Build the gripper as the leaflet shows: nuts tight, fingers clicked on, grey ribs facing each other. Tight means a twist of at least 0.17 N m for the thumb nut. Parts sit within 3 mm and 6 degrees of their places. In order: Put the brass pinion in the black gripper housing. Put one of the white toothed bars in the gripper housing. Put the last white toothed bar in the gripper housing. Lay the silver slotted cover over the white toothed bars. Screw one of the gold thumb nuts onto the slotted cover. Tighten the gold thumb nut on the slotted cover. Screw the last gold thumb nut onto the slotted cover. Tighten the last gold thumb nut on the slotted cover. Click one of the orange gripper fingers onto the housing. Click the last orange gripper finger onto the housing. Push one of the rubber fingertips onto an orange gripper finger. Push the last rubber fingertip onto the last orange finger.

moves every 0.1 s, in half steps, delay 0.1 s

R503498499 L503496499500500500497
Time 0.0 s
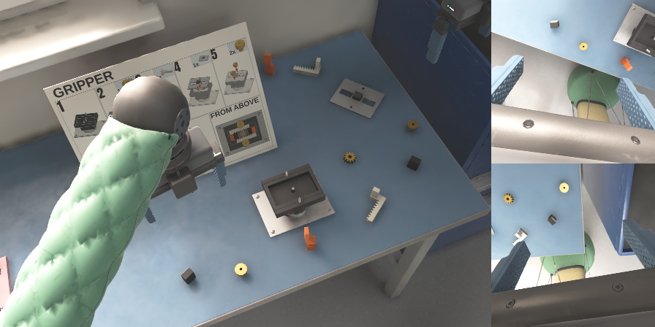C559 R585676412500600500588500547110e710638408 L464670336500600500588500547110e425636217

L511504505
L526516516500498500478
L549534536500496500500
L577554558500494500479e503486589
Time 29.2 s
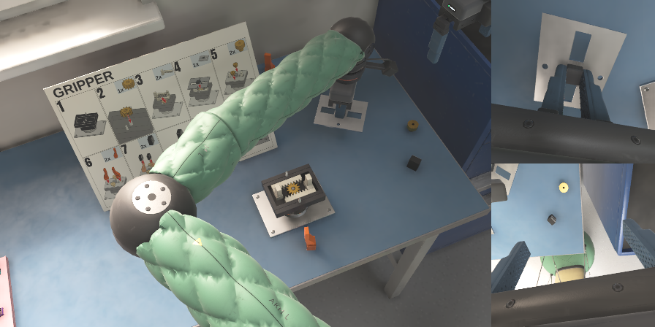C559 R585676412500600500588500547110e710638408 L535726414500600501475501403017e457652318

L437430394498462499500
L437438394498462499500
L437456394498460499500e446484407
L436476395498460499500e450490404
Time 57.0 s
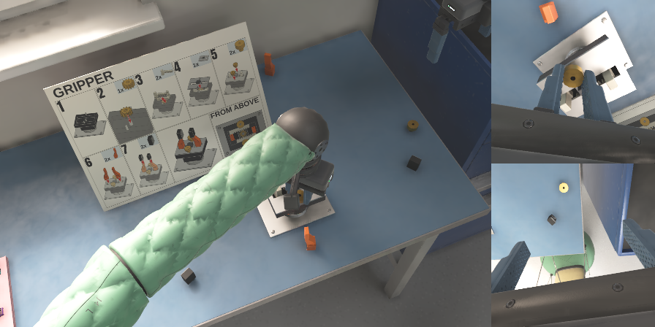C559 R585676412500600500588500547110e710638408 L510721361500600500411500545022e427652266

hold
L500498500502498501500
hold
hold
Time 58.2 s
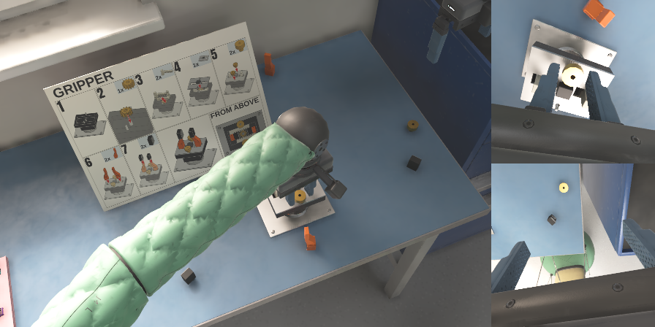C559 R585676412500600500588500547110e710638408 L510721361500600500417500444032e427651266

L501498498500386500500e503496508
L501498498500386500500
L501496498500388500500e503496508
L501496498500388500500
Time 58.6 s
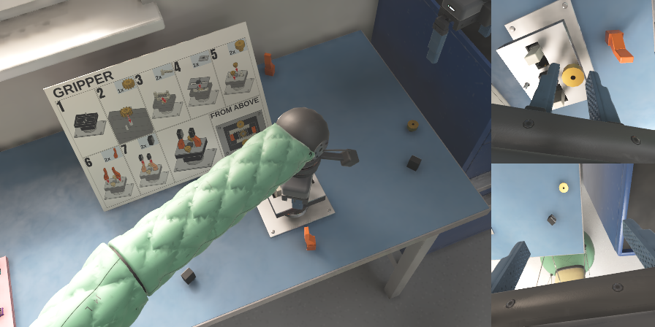C559 R585676412500600500588500547110e710638408 L510721361500600500486500401032e428650266

L501498498500386500500e503494508
L499498497500388500500
L499496497500386500500e502496505
L501498498501384498500
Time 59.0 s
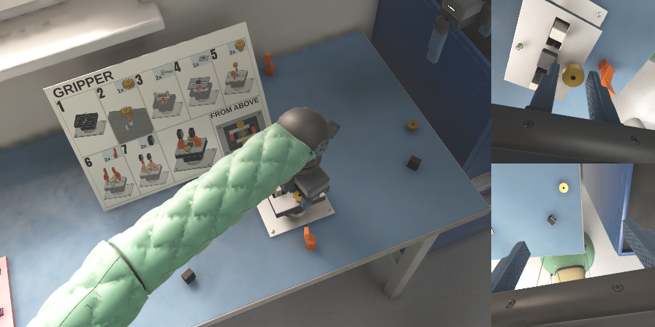C559 R585676412500600500588500547110e710638408 L510721361500600500571500430032e428647266

L501498498501388498500e505496509
L501498498500388500500
L501496498500388500500
L501498498500388500500e501500507
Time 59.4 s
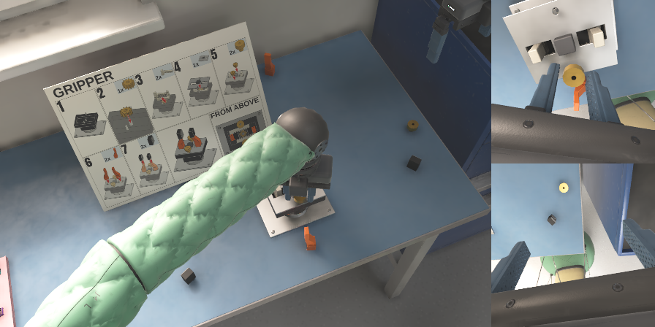C559 R585676412500600500588500547110e710638408 L510721361500600500600500496032e428646266

L501498498500388500500
L501496498500386500500e503492508
L501498498501386498500
L501496498501386498500e504494506
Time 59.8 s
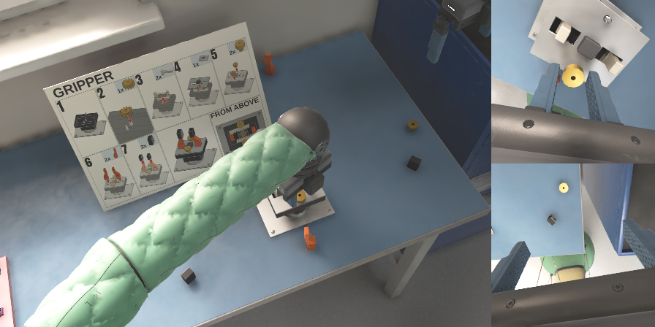C559 R585676412500600500588500547110e710638408 L510721361500600500571500570032e428645266

L499498497500388500500
L501496498500394500500e506494511
L501498498500412500500
L501498498500436500468
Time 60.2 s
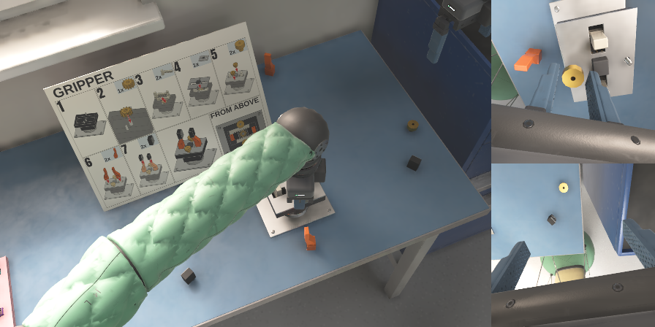C559 R585676412500600500588500547110e710638408 L510721361500600500497500600032e429643266

L501498498500468500500
hold
hold
hold
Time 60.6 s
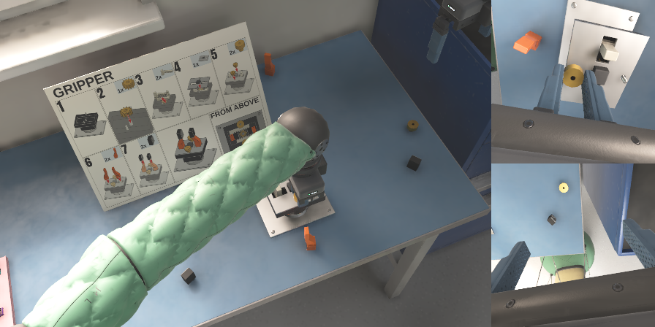C559 R585676412500600500588500547110e710638408 L510721361500600500468500595022e429643266

hold
L501498498500518500500
L501498498500560500500e501504507
L501498498500596500500
L501498498500612500500e499512506
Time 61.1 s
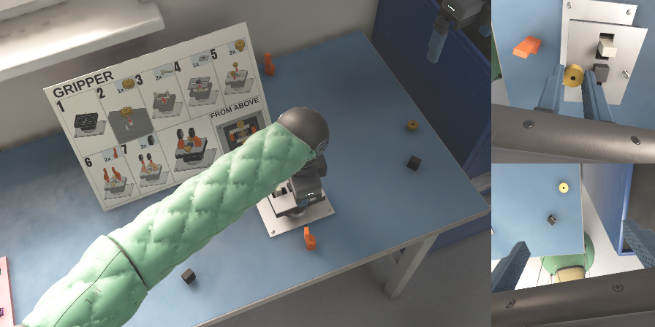C559 R585676412500600500588500547110e710638408 L510721361500600500487500599022e429643266

L501498498500612500500
L501498498500612500500e500514509
L501498498500612500500
L501498498500616500500e499512506
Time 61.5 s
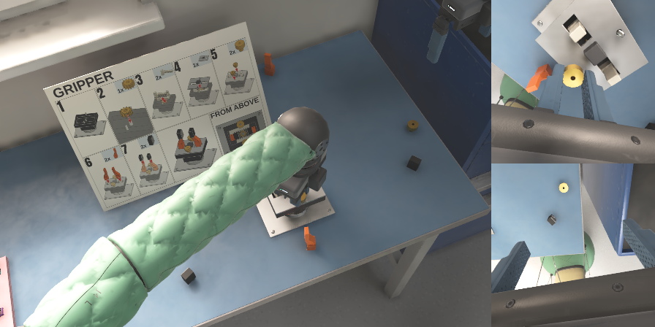C559 R585676412500600500588500547110e710638408 L510721361500600500571500570022e428645266

L499498497500616500500
L499498497500614500500e501510507
L499498497500612500500
L499498497500614500500e499512506
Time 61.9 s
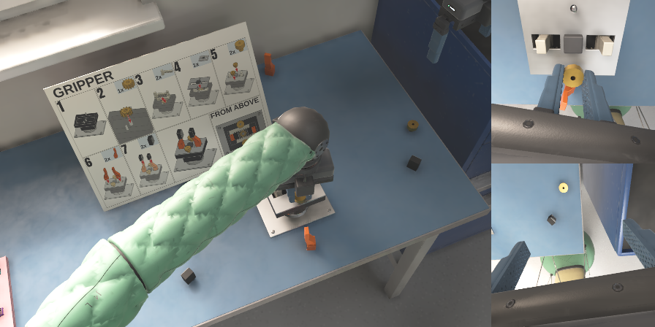C559 R585676412500600500588500547110e710638408 L510721361500600500600500494022e428647266

L499498497500614500500
L499498497500614500500e501508507
L499498497500612500500
L499498497500612500500
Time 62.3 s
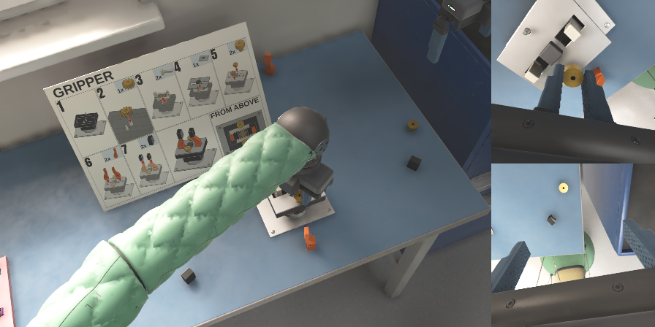C559 R585676412500600500588500547110e710638408 L510721361500600500562500422022e428648266

L499498497502614501500e501514507
L499498497502614501500
L499498497502616501500e500508504
L499498497500612500500
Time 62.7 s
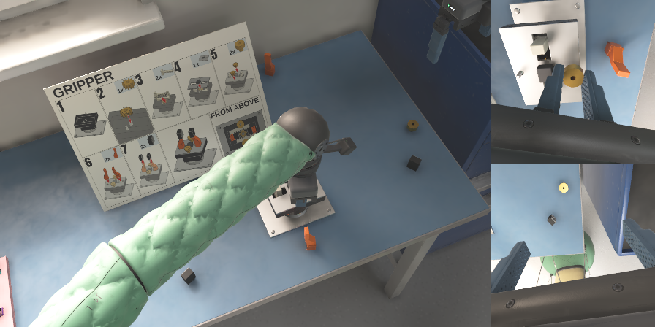C559 R585676412500600500588500547110e710638408 L510721361500600500494500400022e428650266

L498498499500614500500e501508507
L498498499502614501500
L498498499502612501500e501510507
L498498499502612501500
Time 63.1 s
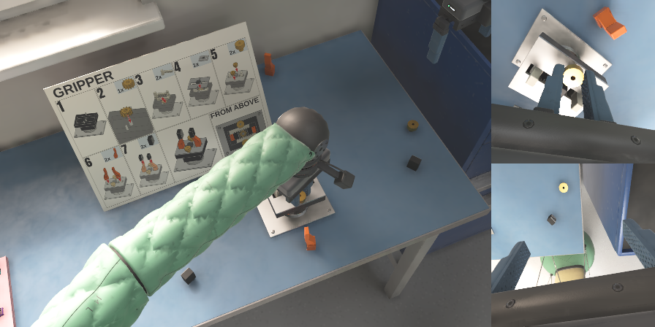C559 R585676412500600500588500547110e710638408 L510721361500600500422500437022e427651266

L498498499502612501500e500508504
L498498499500610500500
L498498499500592500500e500506504
L500498500502570501500
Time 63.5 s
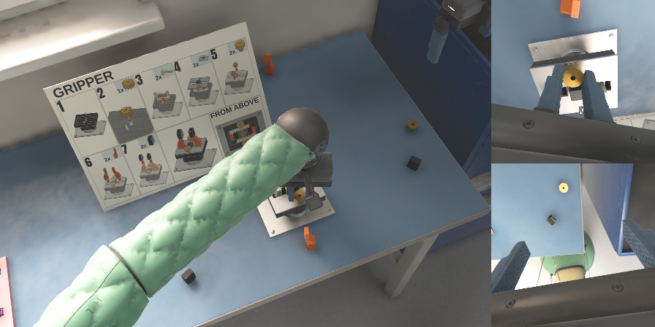C559 R585676412500600500588500547110e710638408 L510721361500600500403500523022e427652266

L500498500502536501500
hold
hold
L500498500500500500510
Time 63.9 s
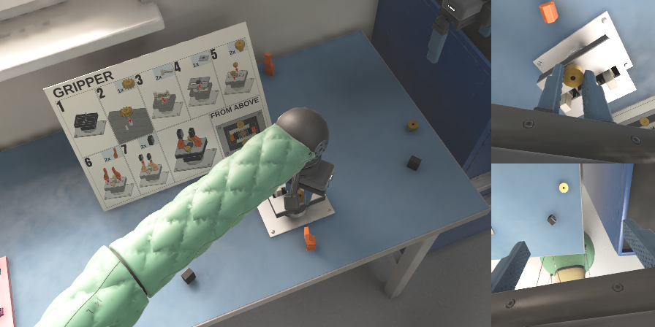C559 R585676412500600500588500547110e710638408 L510721361500600500411500545022e427652266

hold
hold
hold
hold
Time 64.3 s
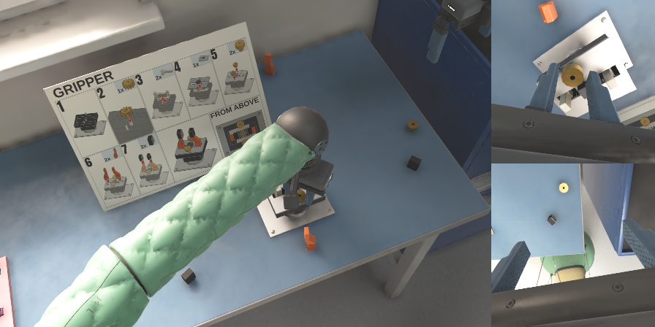C559 R585676412500600500588500547110e710638408 L510721361500600500411500545032e427652266

L502496496502470501500
L500496496502426501500e502498505
L499498497500396500500
L501498498500386500500e504498511
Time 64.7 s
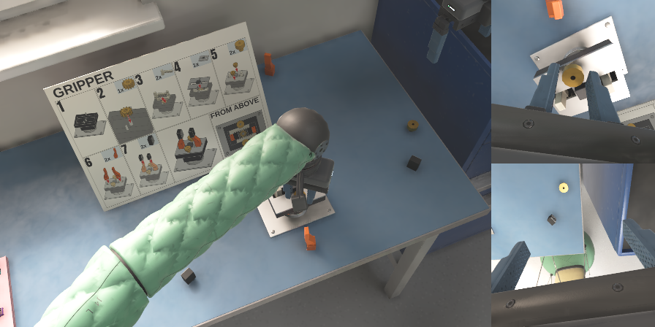C559 R585676412500600500588500547110e710638408 L510721361500600500403500522032e427652266

L501498498500386500500
L501496498501388498500e501496503
L501498498501386498500
L501496498500386500500e504498511
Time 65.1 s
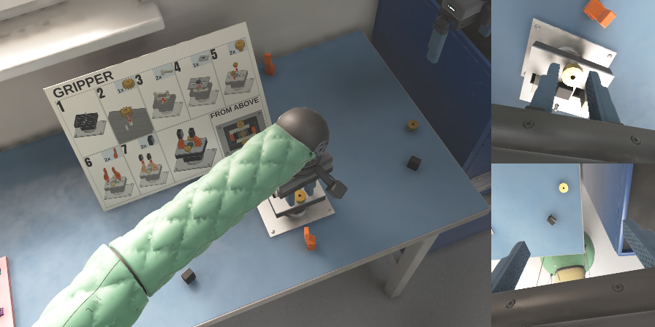C559 R585676413500600500588500547110e710638408 L510721361500600500418500443032e427651266

L501496498500386500500
L501498498500386500500e503496508
L501500498500388500500
L501496498500386500500e503496508
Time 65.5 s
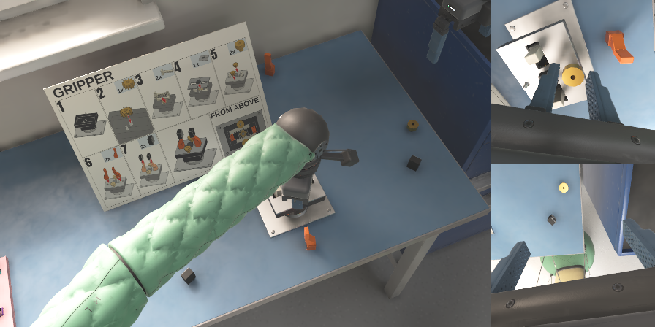C559 R585676412500600500588500547110e710638408 L510721361500600501487501401032e428650266

L499496497500386500500
L499496497500386500500e503496508
L501498498501386498500
L501498498501388498500e505494509
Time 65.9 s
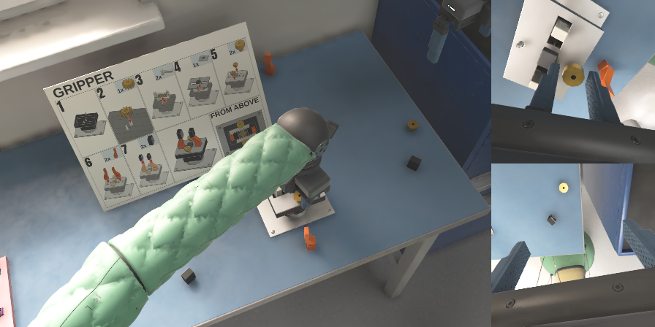C559 R585676412500600500588500547110e710638408 L509721361500600500566500425032e428648266

L501498498500388500500
L501496498500388500500
L501498498501386498500e505496509
L501498498501388498500
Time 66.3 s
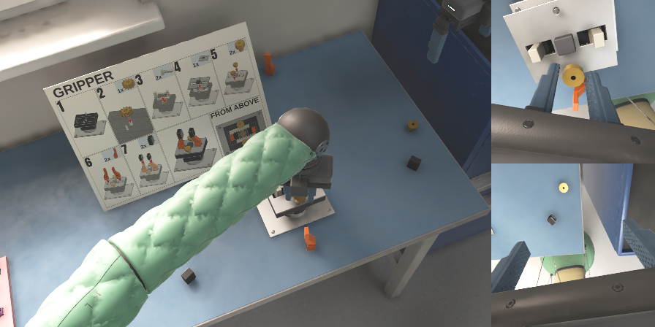C559 R585676412500600500588500547110e710638408 L510721361500600500600500498032e428647266

L501496498500386500500
L501498498500388500500e504498511
L501498498500388500500
L501496498501386498500e504492506
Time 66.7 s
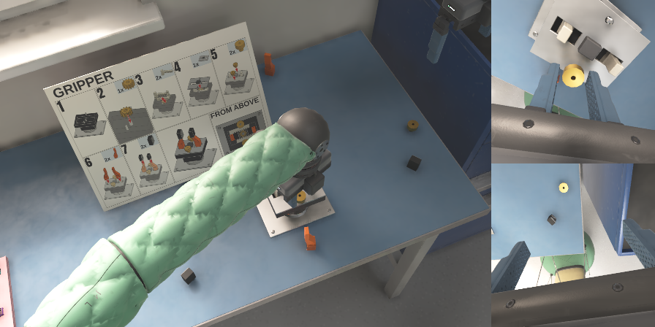C559 R585676412500600500588500547110e710638408 L510721361500600500569500572032e428645266

L499498497501386498500
L501496498500398500500
L501498498500412500500e501498507
L501498498500440500468
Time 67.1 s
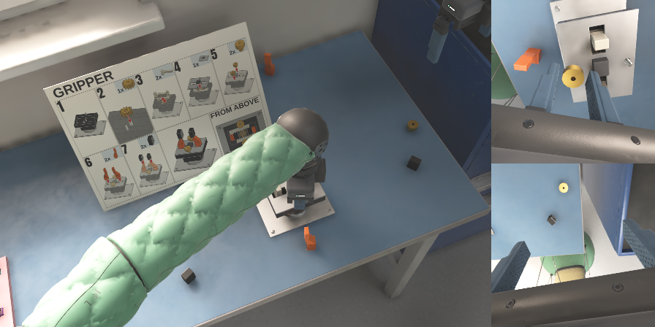C559 R585676412500600500588500547110e710638408 L510721361500600500487500599032e429643266

L501496498500472500500
L501498498
hold
L501498498500522500500
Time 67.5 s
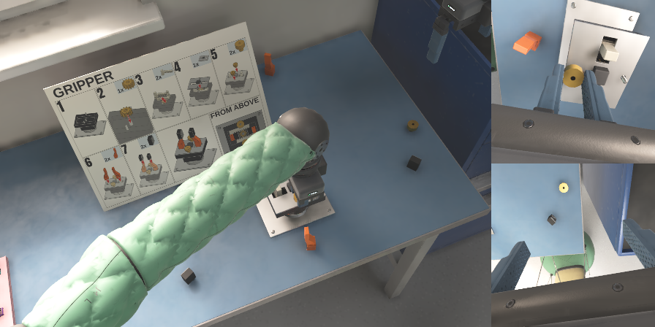C559 R585676412500600500588500547110e710638408 L510721361500600500468500595022e429642266

L501498498500566500500
L501498498500600500500e499512506
L501498498500612500500
L501498498500612500500e499510506
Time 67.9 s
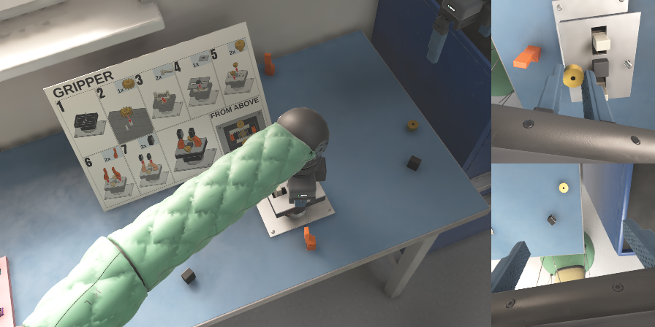C559 R585676412500600500588500547110e710638408 L510721361500600500519500598022e429644266

L501498498500616500500
L501498498500612500500e499510506
L501498498500616500500
L501498498500614500500e499512506
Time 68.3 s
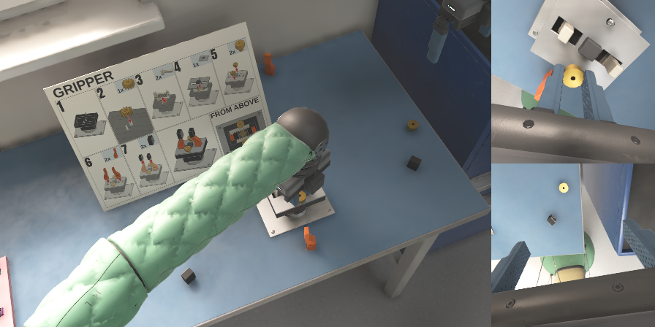C559 R585676412500600500588500547110e710638408 L510721361500600500586500551022e428645266

L499498497500614500500
L499498497500612500500e499512506
L499498497502614501500
L499498497502614501500e501512507
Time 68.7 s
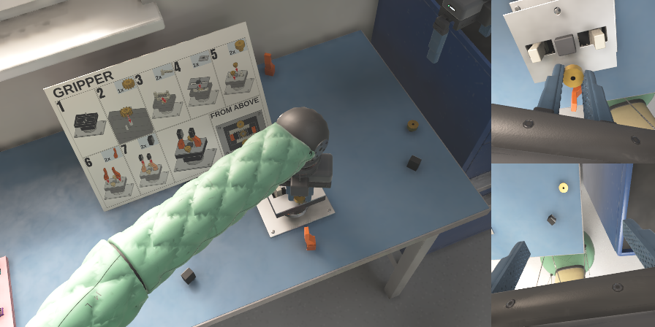C559 R585676413500600500588500547110e710638408 L510721361500600500598500480022e428647266

L499498497500612500500
L499498497500612500500e501510507
L499498497502614501500
L499498497502612501500e501510507
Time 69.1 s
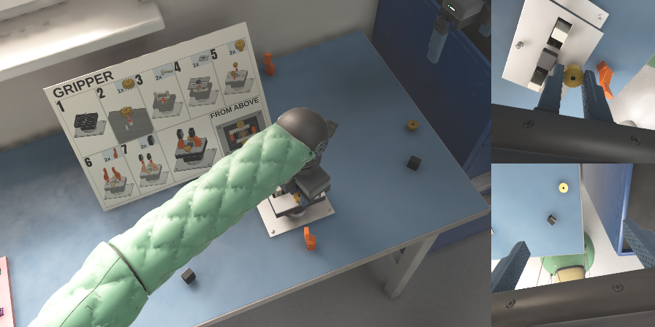C559 R585676412500600500588500547110e710638408 L510721361501600500541500409022e428649266

L499498497502616501500
L499498497502614501500e500508504
L498498499502614501500
L498498499502614501500e501510507
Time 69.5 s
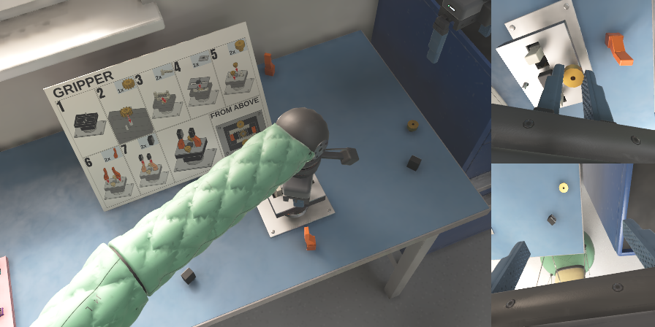C559 R585676412500600500588500547110e710638408 L510721361501600500470500405022e428650266

L498498499502616501500
L498498499502606501500e501510507
L499498497502586501500
L502498496500560500500
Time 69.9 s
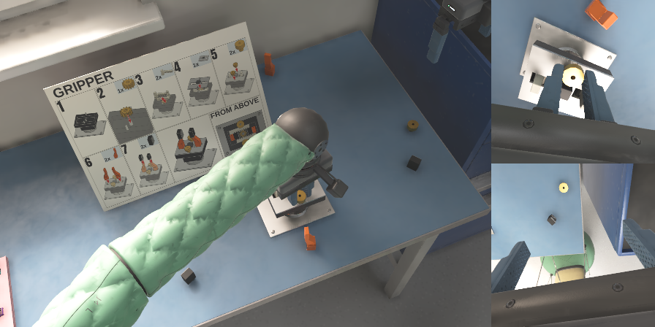C559 R585676412500600500588500547110e710638408 L510721361500600500410501456024e427651266

L500498496500530500500
hold
hold
L499498497500502500510
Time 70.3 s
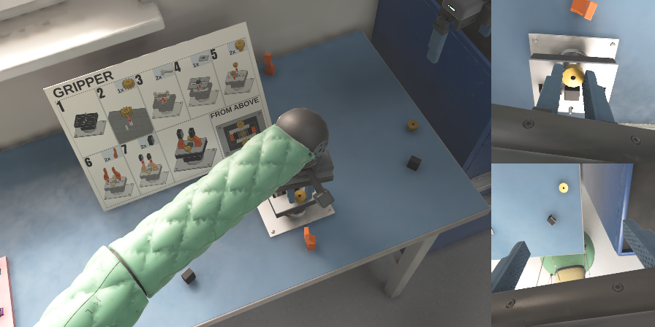C559 R585676412500600500588500547110e710638408 L510721361501600501402501482024e427652266

L499498497500500500508
hold
hold
hold
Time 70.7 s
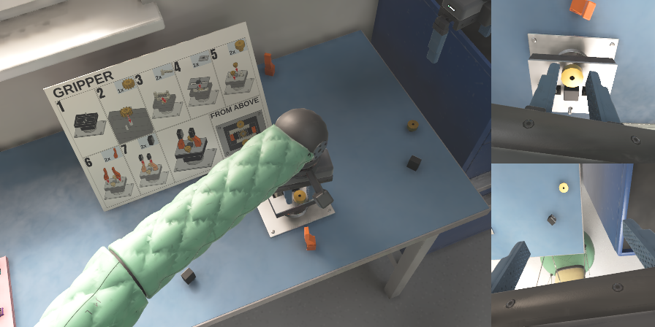C559 R585676412500600500588500547110e710638408 L509722361501600500402501482032e427652266

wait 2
R508490512 L501488498
R516480532 L504478502499498502500
R530468560 L515464509499488502500e509482524
R542458586 L532458521500472500503e519474544
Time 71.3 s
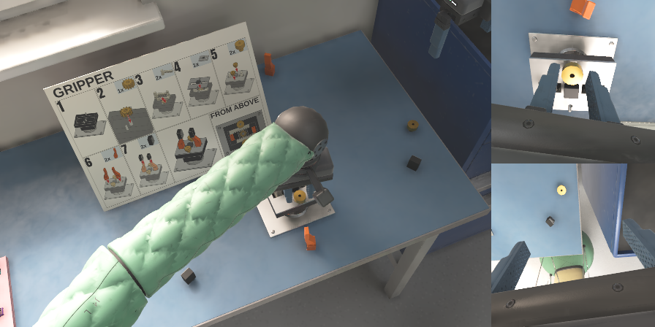C559 R587675416500600500588500547110e711638407 L510720361500600500402500481032e427651266

R550450601 L558464542500446500500e530474573
R551448605 L580478561500422500505e544480604
R548450601 L593490572500410500500e555484618
R544452595 L598496574500404500500e564482620
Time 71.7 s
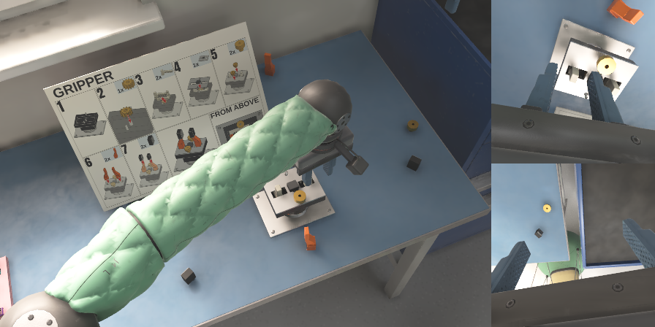C559 R598664439500600499588500547110e716637405 L523713371500600500420500440037e436644286

R533462571 L601498573502402501500e571486619
R522474543 L598500574503402499500e576488612
R509484518 L598514574503402499500
L598530574501402498503
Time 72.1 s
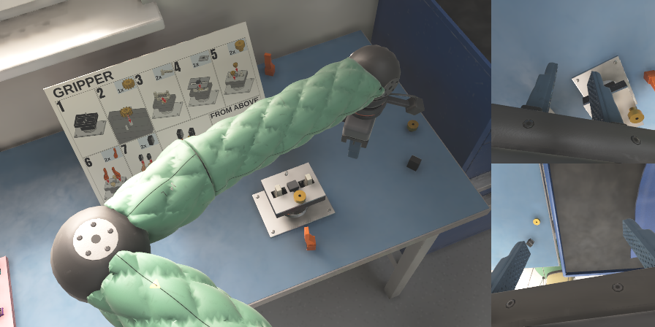C559 R604658453500600499588500547110e716636404 L544714388500600500480500402037e452640309

L598548574501402498500e590520606
L594556572500404500500e594526601
L594560572502406501500e597532596
L586556566503412499500e590532581
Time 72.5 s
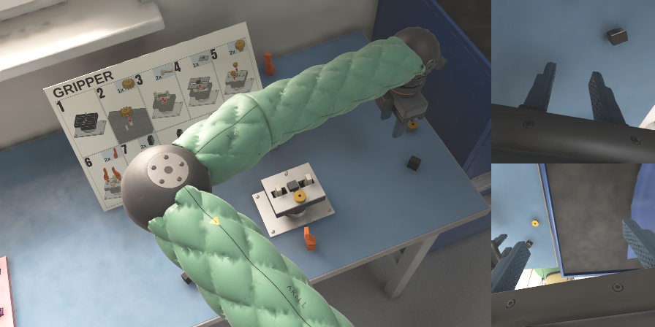C559 R604658453500600500588500547110e716636404 L563723402500600499541499409040e467642325

L568542549503432499500
L541524530503458499500
L518512513503478499500
hold
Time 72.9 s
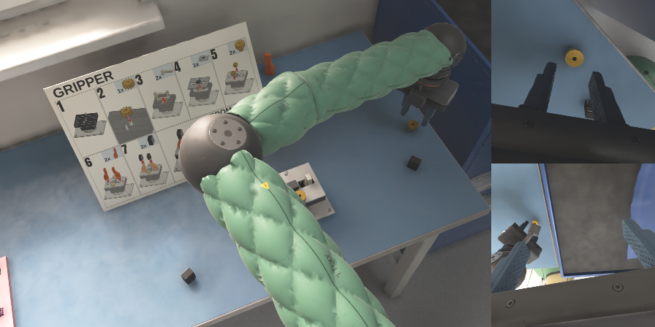C559 R604658453500600500588500547110e716635405 L578733414500600500581500441040e482646338

hold
hold
hold
hold
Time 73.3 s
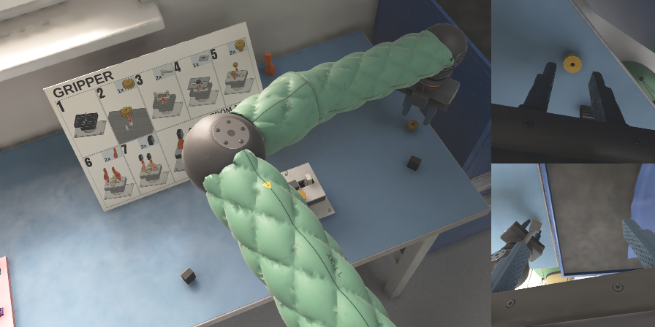C559 R604657453500600500588500547110e716636404 L578733414500600501581500442040e482646338

R498496495
R496494494
R498494495 L499496497
hold
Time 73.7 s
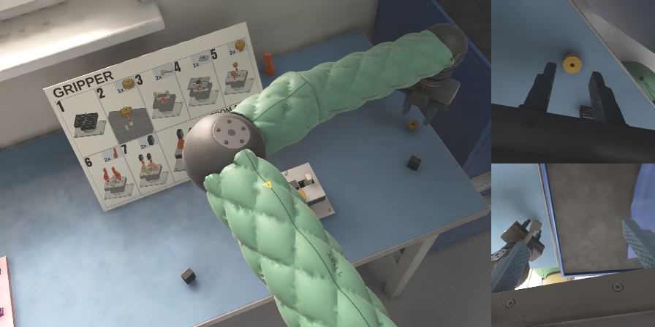C559 R604657452500600500588500547110e716635405 L578733414500600501581500442040e482646338

hold
L499512497
L499528497
L499534497
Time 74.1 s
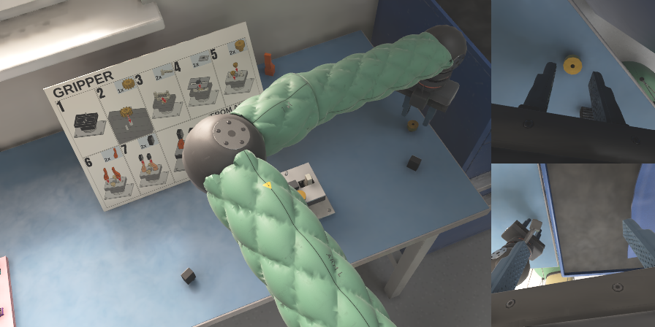C559 R604657452500600500588500547110e716635405 L578735414500600501581500442040e482647338

L499528497
L499520497500500500500
L499512497
hold
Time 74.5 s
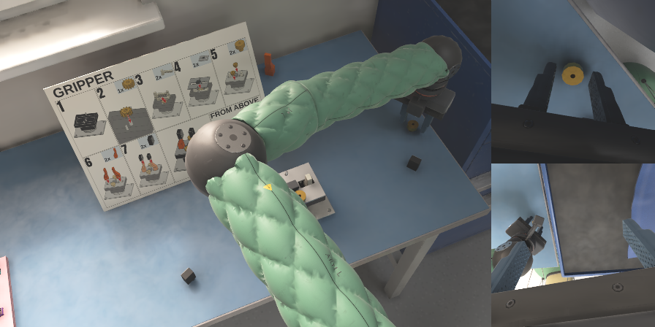C559 R604657452500600500588500547110e716635405 L578741414500600500581500442040e482651339

L499500497500500500460
hold
hold
hold
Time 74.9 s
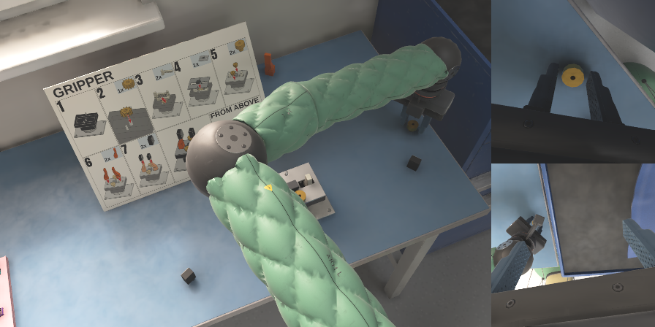C559 R604657452500600500588500547110e716635405 L578742414500600500581500442025e482652339

hold
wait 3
L486488491500488500500e498500499
L470480484500470500500e481488484
L445464470500444500500e461478469
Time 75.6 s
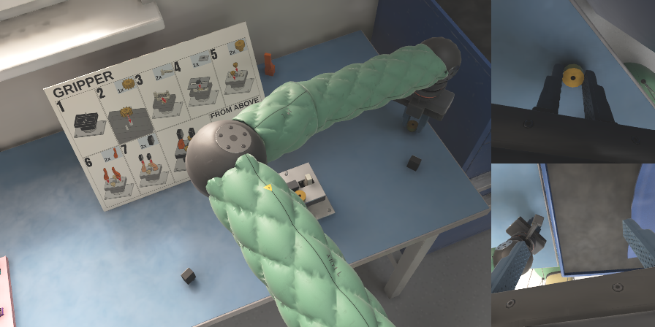C559 R604657453500600500588500547110e716635405 L576741413500600500585500447023e480649337

L424454458500422500500e443472452
L410444452500408500500e437464442
L408444451500406500500e435464435
L410442452500406500500e441462433
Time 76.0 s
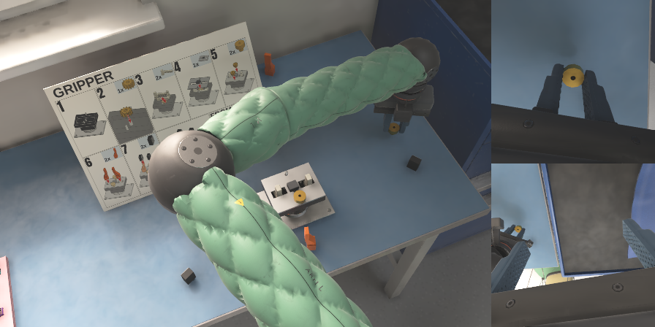C559 R604657452500600500588500547110e716636405 L562733406500600500600500494023e469642328

L408444451498404499500e442464429
L406444450498402499500e444466426
L406444450500402500500e448466423
L406450450500404500500e451468420
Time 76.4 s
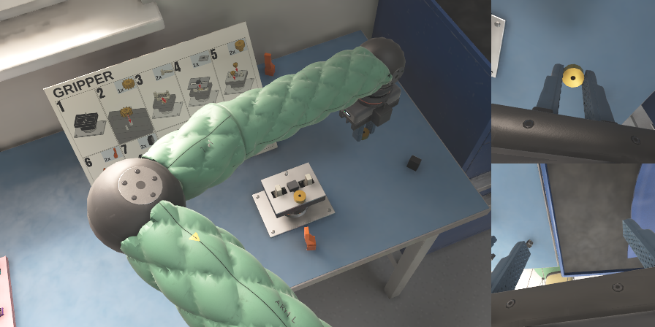C559 R604657452500600500588500547110e716636404 L543721396500600500580500560023e455633310

L406456450500402500500e457472423
L406472450498402499500e458482423
R499496497 L408488451498404499500e463488428
L408506451500406500500
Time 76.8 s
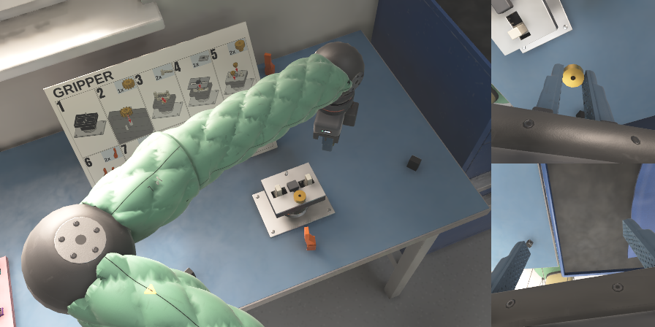C559 R604657452500600500588500547110e716636404 L521713385501600500512500599023e443624287

L417514455499412502500
L437516464499434502500
L462510478500460500500
L481504489500480500500
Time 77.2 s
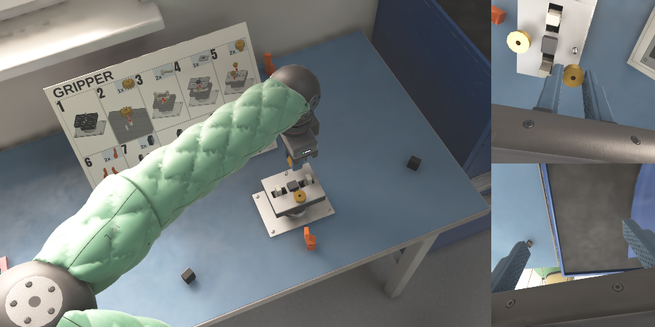C559 R604657452500600500588500547110e716636404 L506716377500600500460500592023e438625277

hold
hold
hold
L499502497
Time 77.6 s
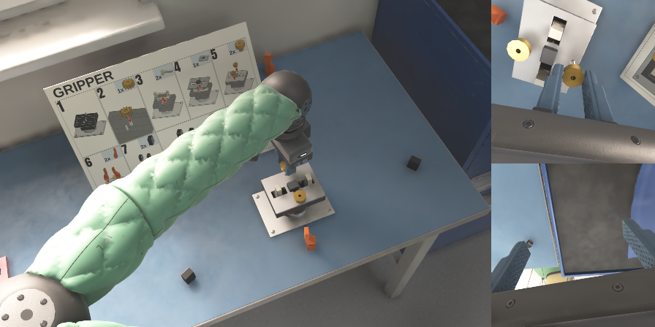C559 R604657453500600500588500547110e716636404 L504717376500600500452500588023e436626275

L499508497e503504512
L501508498
L501506498
L499508497
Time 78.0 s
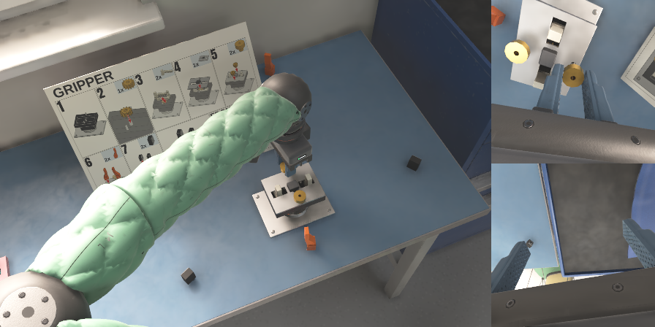C559 R604657452500600500588500547110e716636404 L504718376500600500453500588023e437625275

L499508497
hold
hold
hold
